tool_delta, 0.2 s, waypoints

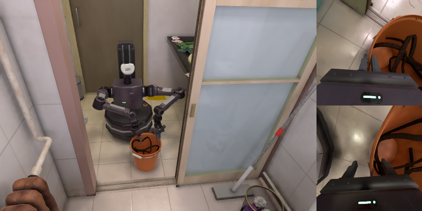R -129 1345 1410, 21 98 -5, 54 -16 -83, 73. L 59 1314 1367, 9 92 -39, -83 -14 -53, 11. Camera 1556, 2 56 83, 100 -4 0

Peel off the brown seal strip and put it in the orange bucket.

R502501507502499501484 L499500500500500501489
